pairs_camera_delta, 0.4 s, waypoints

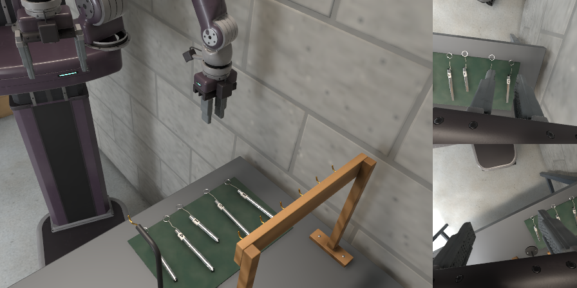R -337 -163 810, -6 75 66, 92 -21 33, 94. L -9 -75 966, -7 74 66, 80 -36 48, 30. Base. Camera 810, 6 -75 -66

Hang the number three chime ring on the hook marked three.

R: position x=+0 y=+0 z=+0 rotation rx=+0.0 ry=+0.0 rz=+0.0 | L: position x=+41 y=+123 z=+94 rotation rx=+0.5 ry=-7.7 rz=-7.4 | base forward=+0 left=+0 turn_left=+0.0
